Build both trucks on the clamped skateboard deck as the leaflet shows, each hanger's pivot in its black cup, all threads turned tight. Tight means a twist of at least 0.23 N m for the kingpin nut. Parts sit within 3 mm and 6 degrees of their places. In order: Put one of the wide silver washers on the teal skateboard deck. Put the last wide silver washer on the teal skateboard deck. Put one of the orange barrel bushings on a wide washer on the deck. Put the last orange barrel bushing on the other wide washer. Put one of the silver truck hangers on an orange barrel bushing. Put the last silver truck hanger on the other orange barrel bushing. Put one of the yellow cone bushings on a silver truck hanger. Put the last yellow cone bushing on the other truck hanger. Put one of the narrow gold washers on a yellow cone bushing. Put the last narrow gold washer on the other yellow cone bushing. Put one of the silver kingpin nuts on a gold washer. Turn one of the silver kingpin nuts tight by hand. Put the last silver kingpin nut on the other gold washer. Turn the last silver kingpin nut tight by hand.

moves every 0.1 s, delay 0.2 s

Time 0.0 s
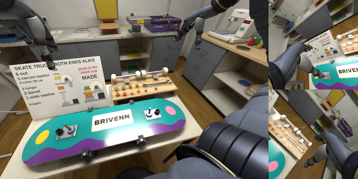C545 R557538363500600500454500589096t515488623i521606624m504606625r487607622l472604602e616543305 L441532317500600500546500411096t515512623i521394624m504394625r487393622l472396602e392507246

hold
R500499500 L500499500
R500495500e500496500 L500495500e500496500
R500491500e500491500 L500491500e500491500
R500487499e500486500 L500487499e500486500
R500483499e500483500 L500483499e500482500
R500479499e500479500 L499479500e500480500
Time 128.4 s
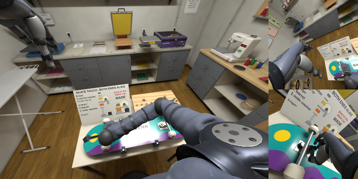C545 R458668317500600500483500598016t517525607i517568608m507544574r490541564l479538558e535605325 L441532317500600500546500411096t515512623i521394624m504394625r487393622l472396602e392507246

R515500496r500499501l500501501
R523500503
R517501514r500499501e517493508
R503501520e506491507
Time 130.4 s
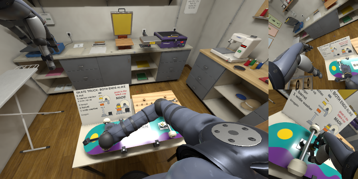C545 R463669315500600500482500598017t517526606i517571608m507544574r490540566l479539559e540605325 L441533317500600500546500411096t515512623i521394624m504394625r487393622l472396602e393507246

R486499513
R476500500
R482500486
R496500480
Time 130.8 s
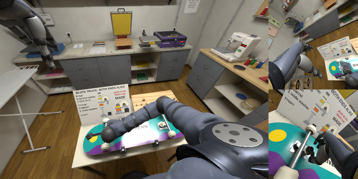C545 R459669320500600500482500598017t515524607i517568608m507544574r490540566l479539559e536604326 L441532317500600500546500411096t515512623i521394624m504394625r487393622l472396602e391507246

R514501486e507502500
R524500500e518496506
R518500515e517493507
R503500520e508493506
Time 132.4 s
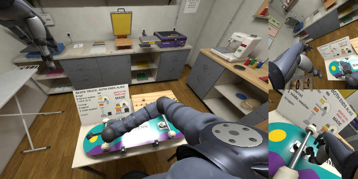C545 R459669320500600500482501598017t514524607i517568608m507544574r490540566l479539559e536604326 L441532317500600500546500411096t515512623i521394624m504394625r487393622l472396602e391507246

R514501486e508504498
R524500500e519498504
R518500515e517494507
R503500521e507493506
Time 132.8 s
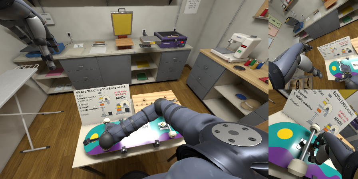C545 R463669315500600500482500598017t517526606i517570608m507544574r490540566l479539559e540605325 L441533317500600500546500411096t515512623i521394624m504394625r487393622l472396602e393507246

R486499514e491497502
R476500500e480501496
R479499489
R489499487
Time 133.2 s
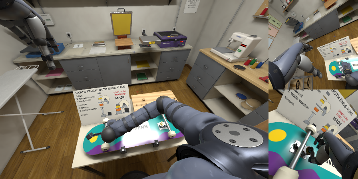C545 R459669320501600500482501598017t514524607i517568608m507544574r490540566l479539559e536604326 L441532317500600500546500411096t515512623i521394624m504394625r487393622l472396602e391507246

R499501490
hold
hold
hold
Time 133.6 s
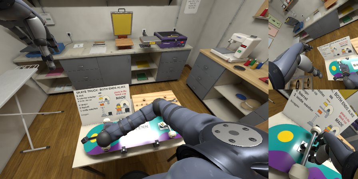C545 R458669316500600500482500598016t517526606i517568608m507544574r490540566l479539559e534605324 L441533317500600500546500411096t515512623i521394624m504394625r487393622l472396602e392507246

R501500495
R505500491
R515500495
R523500504
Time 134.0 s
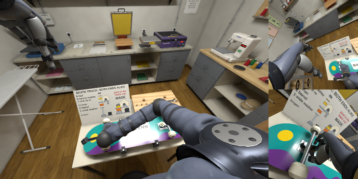C545 R459669314500600500482500598016t517526606i517568608m507544574r490540566l479539559e535606324 L441533317500600500546500411096t515512623i521394624m504394625r487393622l472396602e392507246

R518501516e517493509
R504500522e506491508
R486499515e490495502
R476500500e480501496
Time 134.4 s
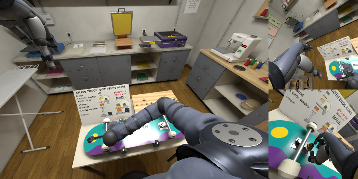C545 R463669320500600500482500598016t517526606i517568608m507544574r490540566l479539559e540603327 L441532317500600500546500411096t515512623i521394624m504394625r487393622l472396602e392507246

R481499484e482506493
R494499479e492507493
R513501485e508504498
R524500500e519499504
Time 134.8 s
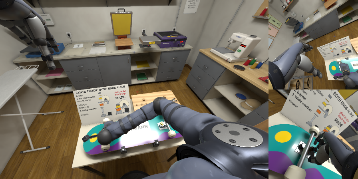C545 R459669316500600500482500598016t517525606i517568608m507544574r490540566l479539559e535605325 L441532317500600500546500411096t515512623i521394624m504394625r487393622l472396602e393507246

R519500515e517494507
R504500522i500497499e507492507
R486500515
R476500500
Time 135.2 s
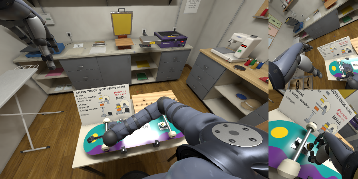C545 R463669320500600500482500598016t517526606i517568608m507544574r490540566l479539559e539603327 L441532317500600500546500411096t515512623i521394624m504394625r487393622l472396602e391507246

R481499484
R495499478
R514501485
R524500500e518497505
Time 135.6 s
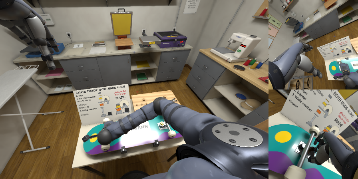C545 R459669315500600500482500598016t517525606i517568608m507544574r490540566l479539559e536606325 L441532317500600500546500411096t515512623i521394624m504394625r487393622l472396602e393507246

R518500516e516491509
R504500522e507492507
R486499515e492496502
R476500500e481501496
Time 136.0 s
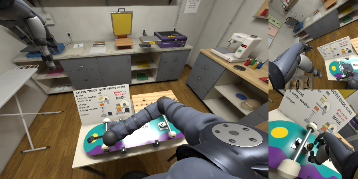C545 R463669320500600500482500598016t517526606i517568608m507544574r490540566l479539559e540603327 L441532317500600500546500411096t515512623i521394624m504394625r487393622l472396602e391507246

R481499485e482505493
R495499478e492507494
R514501485e508504499
R523500500
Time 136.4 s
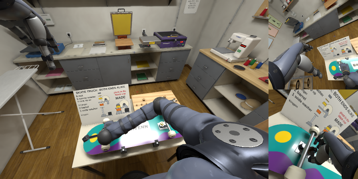C545 R459669316500600500482500598016t517525606i517568608m507544574r490540566l479539559e535605325 L441533317500600500546500411096t515512623i521394624m504394625r487393622l472396602e393507246

R520501515
R505500522
R486499515
R476500500
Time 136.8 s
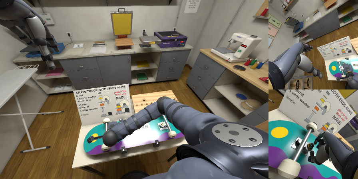C545 R463669320500600500482500598016t517526606i517568608m507544574r490540566l479539559e540604327 L441532317500600500546500411096t515512623i521394624m504394625r487393622l472396602e391507246

R481499484e482504494
R494499478t506503499e490505495
R513501485e507503499
R523500500t500501500e519499504
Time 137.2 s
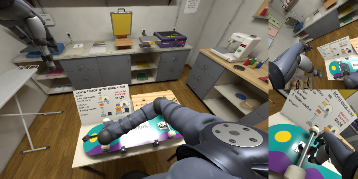C545 R459669315500600500482500598016t517526606i517568608m507544574r490540566l479539559e535605325 L441532317500600500546500411096t515512623i521394624m504394625r487393622l472396602e393507246

R520501516t499500500e518494507
R506500522e508493506
R487499515e492496502
R476500500e480501496
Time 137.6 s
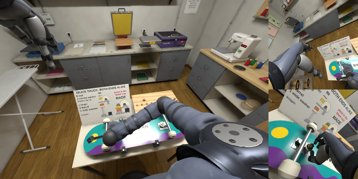C545 R463669320500600500482500598015t517526606i517568608m507544574r490540566l479539559e539603327 L441532317500600500546500411096t515512623i521394624m504394625r487393622l472396602e391507246

R480499485t503500500e482505493
R492499478t508501500e490507493
R512501485e507504498
R523500499e519499504
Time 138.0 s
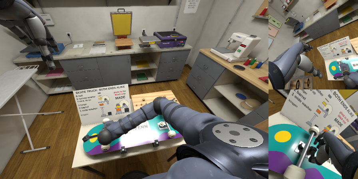C545 R459669316500600500482500598016t517525607i517568608m507544574r490540566l479539559e535605325 L441532317500600500546500411096t515512623i521394624m504394625r487393622l472396602e393507246

R520501515t499500500e518494507
R506500522t499500500e508493506
R487499515e492496502
R476500501e481501497
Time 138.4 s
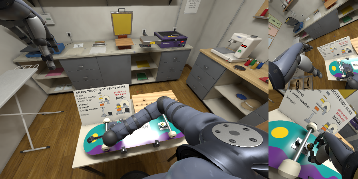C545 R463669320500600500482500598015t517526607i517568608m507544574r490540566l479539559e539603327 L441532317500600500546500411096t515512623i521394624m504394625r487393622l472396602e391507246

R479499492500498501500t503501500
R488499491501494501500t509502499
R502501494500486500500
R510500498500478500500t501501500
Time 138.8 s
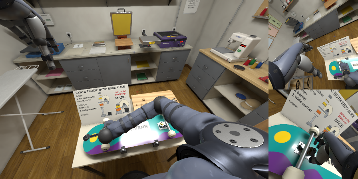C545 R458669319500600500478500598016t517525607i517568608m507544574r490540566l479539559e536603327 L441532317500600500546500411096t515512623i521394624m504394625r487393622l472396602e393507246

R511499500500476500500t499500500e521484513
R507500500500479500500e516484511
R502500500500486500500
R499500500500492500500
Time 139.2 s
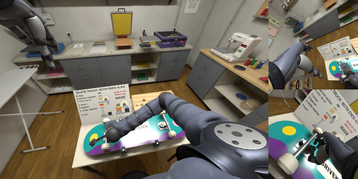C545 R460669318500600500448500585015t517526606i517568608m507544574r490540566l479539559e542598331 L441532317500600500546500411096t515512623i521394624m504394625r487393622l472396602e391507246

hold
hold
hold
hold
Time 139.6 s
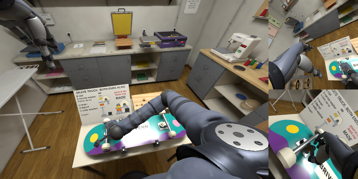C545 R461669318500600501442500581015t517526606i517568608m507544574r490540566l479539559e546597332 L441533317500600500546500411096t515512623i521394624m504394625r487393622l472396602e393507246

hold
hold
hold
hold
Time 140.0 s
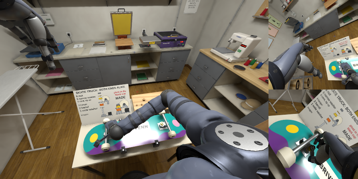C545 R461669318500600500442500581015t517526606i517568608m507544574r490540566l479539559e545597332 L441533317500600500546500411096t515512623i521394624m504394625r487393622l472396602e392507246

Rt500505500i500495500
hold
Ri500495500
Rt500502500i500495500
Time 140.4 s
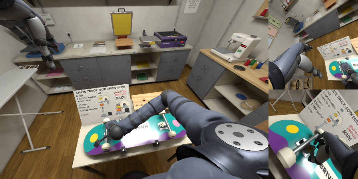C545 R461669318500600500442500581010t517529606i518564608m507544574r490540566l479539559e545597332 L441533317500600500546500411096t515512623i521394624m504394625r487393622l472396602e392507246

Ri501495500
Rt500502500i500495500
Rt500499500i500499500
R501500499t501509495i502490494m500500499r500500499l500500499
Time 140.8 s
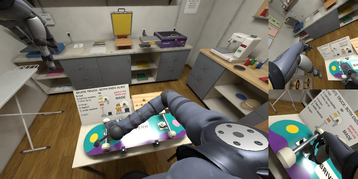C545 R461669318500600500442500581007t517531606i518560608m507544574r490540566l479539559e545597332 L441533317500600500546500411096t515512623i521394624m504394625r487393622l472396602e392507246

Rt502520489i504481487m500500497r500500497l500500497
Rt504526484i506476481l501500497
Rm500500497r500500497
Rt504527483i506473479m500500497r500500497l501501498
Rm500500497l501501498
Rm500500497r500500497l500500498
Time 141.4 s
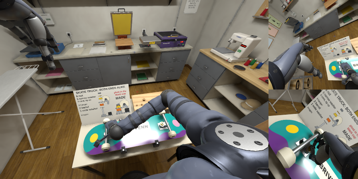C545 R461669318500600500442500581005t518533606i518560608m507544570r490540562l479539556e545596332 L441533317500600500546500411096t515512623i521394624m504394625r487393622l472396602e392507246

Rm500500497l500500498
R500501500500504500500m500500497r500501497l500500498
R500501500500511500500
R500501499500519500500m500500497r500501498l500501498
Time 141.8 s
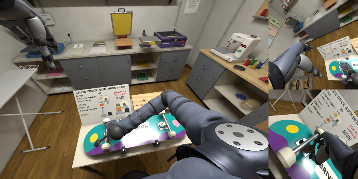C545 R461669318500600500442500582004t518533606i518561609m507544566r490540559l479540554e545597331 L441533317500600500546500411096t515512623i521394624m504394625r487393622l472396602e392507246

R500501499500525500500e485514490
R500501499500527500500
R500501499500527500500m500501499r500501499l500501499
R501501499500527500500
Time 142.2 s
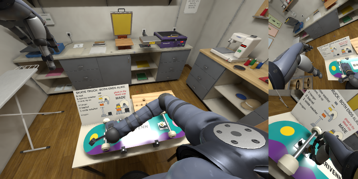C545 R461669318500600500469500595004t516533606i518561609m507544563r490541557l478541552e539603327 L441533317500600500546500411096t515512623i521394624m504394625r487393622l472396602e392507246

R500501499500526500500e483513487
R500501499500523499500
R501501499500520499500
R501501499500516500500
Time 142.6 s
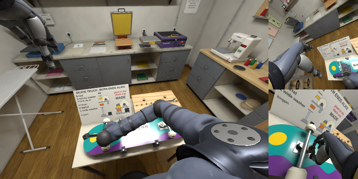C545 R461669318500600500507500600005t516533606i518561609m507545562r490542556l478542551e532608322 L441532317500600500546500411096t515512623i521394624m504394625r487393622l472396602e392507246

R501501499500512500500
R501501499500508500500
hold
hold
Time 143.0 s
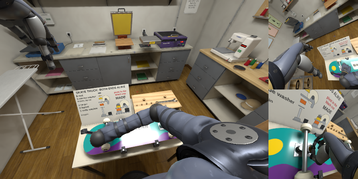C545 R461669317500600500527500596005t515533607i519561609m507545562r490542556l478542551e530611318 L441532317500600500546500411096t515512623i521394624m504394625r487393622l472396602e392507246

hold
Rt504514492i502484490
Rt500500501i500499500
Rt499498500i498502500
Rt499497500i496504500
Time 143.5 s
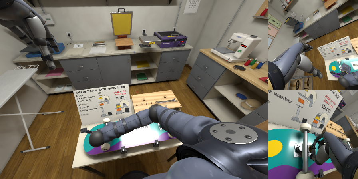C545 R461669317500600500529500596004t516533607i523560609m507545562r490542556l478542551e530611318 L441532317500600500546500411096t515512623i521394624m504394625r487393622l472396602e392507246

Rt499495501i498504500
Rt500493500i499508500m500499503r500499502l500499501
Rt501495500i498506499m500499506r500497503l501497503
Rt502498499i499503499r500499506l501498505
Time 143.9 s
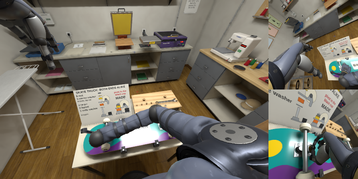C545 R461669317500600500529500596011t514529607i518564609m507545563r490542556l478542551e530611318 L441532317500600500546500411096t515512623i521394624m504394625r487393622l472396602e392507246

Rm499500506r500500504
Rt502500500i500499500m499500506r500499503l500500502
Rt501500500r500500502l500500502
Rm500500503r500500502
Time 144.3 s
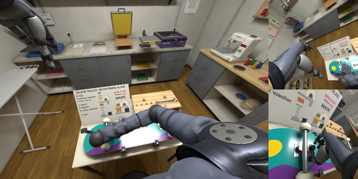C545 R461669317500600500529500596016t516526606i517569608m506544570r490540562l479539556e529611318 L441532317500600500546500411096t515512623i521394624m504394625r487393622l472396602e392507246

Rr500500502
Rr500500502l500500502
hold
R500500500500492500500r500500501
R500500501500478500500l501500501e512488514
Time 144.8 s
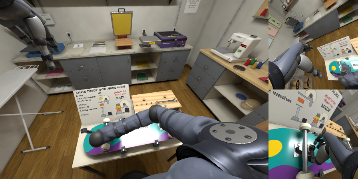C545 R461669317500600500529500596015t517526606i517568608m506544574r490540565l478539558e529611318 L441532317500600500546500411096t515512623i521394624m504394625r487393622l472396602e392507246

R500499501500477500500
R501499500500488500500
hold
hold
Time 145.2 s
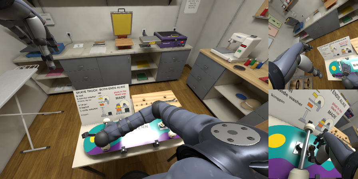C545 R461669317500600500504500600015t517526606i517568608m506544574r490540566l479539559e533607322 L441532317500600500546500411096t515512623i521394624m504394625r487393622l472396602e392507246

hold
hold
Rt501504500i501495500
Rt501505500
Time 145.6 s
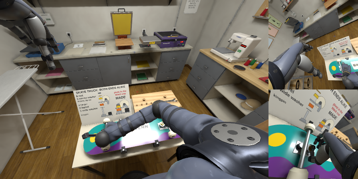C545 R461669317500600500503500600015t517526606i517568608m506544574r490540566l479539559e534607323 L441532317500600500546500411096t515512623i521394624m504394625r487393622l472396602e392507246

Ri501494500
R500500500i500494500
Rt500501500i500494500
Rt500502500i500499499
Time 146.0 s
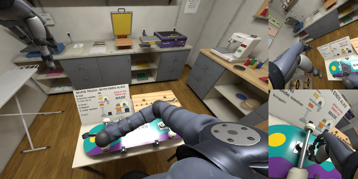C545 R461669317500600500503500600007t518531607i518562609m506544574r490540566l479539559e534607323 L441532317500600500546500411096t515512623i521394624m504394625r487393622l472396602e392507246

Rt500503500
Rt500503498i501494497
Rt501513493i503483491m500500497r500501498l500500498
Rt503522486i506475483r500500497
Rt504525483i506474480m500500497l500500497
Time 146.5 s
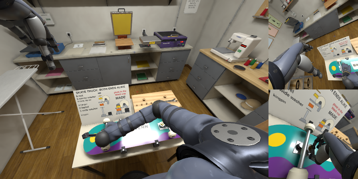C545 R461669318500600500504500600005t518533606i519560608m506544573r490540565l479539559e534607323 L441532317500600500546500411096t515512623i521394624m504394625r487393622l472396602e392507246

Rt503526482i505473479m500500497r500500497
Rm500500497r500500497l501501498
Rt504526482m500500497l501501498
Rm500500497r500500497l500501498
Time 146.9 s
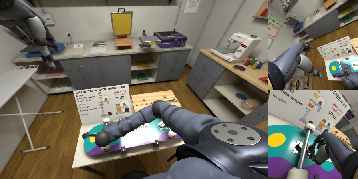C545 R461669317500600500503500600004t518533606i518561609m506544569r491540561l479539556e534607323 L441532317500600500546500411096t515512623i521394624m504394625r487393622l472396602e392507246

R500500500500501500500
R500501500500504500500i506472478m500500497r499501497l500500498
R500501500500508500500
R500501499500512500500m500500497l500501498
